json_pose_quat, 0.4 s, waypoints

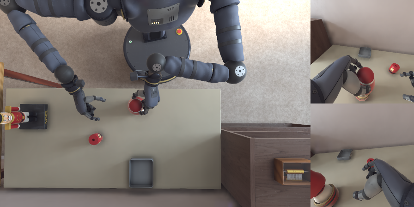R 429 -356 133, 32 60 -73, 88 -47 0, 50, tips 15 3 125, 15 91 126, 6 44 74, -10 40 66, -21 39 60. L 446 -178 190, 14 -62 -77, -98 -22 0, 38, tips 16 -10 124, 15 -80 125, 6 -45 63, -10 -43 56, -22 -42 51. Base. Camera 483 -102 1088, -3 0 -100, 20 98 -1
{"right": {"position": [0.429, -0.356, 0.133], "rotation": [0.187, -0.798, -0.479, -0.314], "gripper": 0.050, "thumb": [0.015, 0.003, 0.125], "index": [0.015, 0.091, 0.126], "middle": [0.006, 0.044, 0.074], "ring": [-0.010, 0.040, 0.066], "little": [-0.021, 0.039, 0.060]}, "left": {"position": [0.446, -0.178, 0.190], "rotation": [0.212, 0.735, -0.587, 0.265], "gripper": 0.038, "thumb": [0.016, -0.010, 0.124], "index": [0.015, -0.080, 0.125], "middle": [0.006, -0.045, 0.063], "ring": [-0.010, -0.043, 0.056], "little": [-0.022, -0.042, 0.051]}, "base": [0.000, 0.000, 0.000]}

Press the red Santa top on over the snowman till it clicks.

{"right": {"thumb": [0.015, 0.002, 0.125]}, "left": {"position": [0.446, -0.177, 0.153], "gripper": 0.023, "thumb": [0.017, -0.029, 0.122], "index": [0.017, -0.062, 0.122], "ring": [-0.010, -0.044, 0.055], "little": [-0.021, -0.041, 0.051]}}
